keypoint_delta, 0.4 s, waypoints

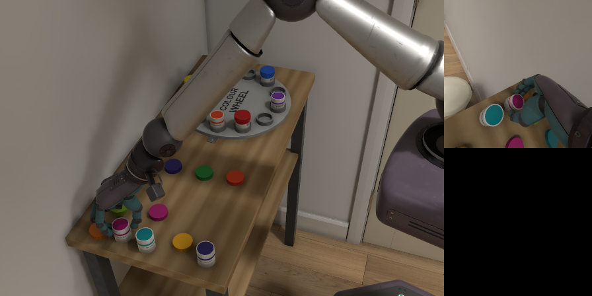R -243 813 680, 0 100 0, -98 0 -19, 36, tips 15 22 124, 24 73 125, 6 72 125, -10 40 66, -21 40 59. Base. Camera 848, -3 66 75, 100 4 0

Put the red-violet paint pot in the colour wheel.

R500493500481500497519499504t501509499i499495500m500494499r500500498l500500499 B500500500
